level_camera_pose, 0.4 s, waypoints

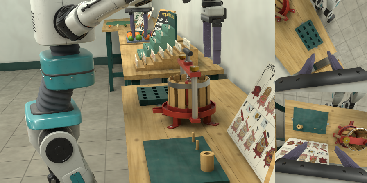R 235 244 1309, 0 100 0, -5 0 100, 121. L -2 251 2056, 0 100 0, -95 0 30, 55. Base. Camera 554, -1 26 97, 100 5 0
R559561577500600500495500600121 L499563764500600500405500530055 B500500500

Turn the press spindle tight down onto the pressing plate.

R559562573500600500495500600121
